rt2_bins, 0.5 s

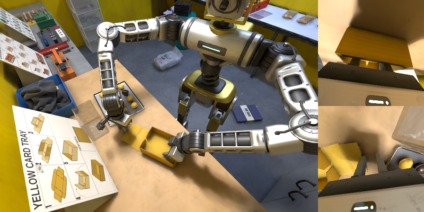R 488 -215 28, 0 -1 -100, 17 -98 1, 29. L 442 24 18, 10 -53 -84, 98 17 0, 44. Base. Camera 669 180 689, -47 -40 -79, -60 80 -4

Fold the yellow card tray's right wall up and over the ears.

0 125 144 139 153 131 127 185 128 128 128 128 128 128 153 128 128 128
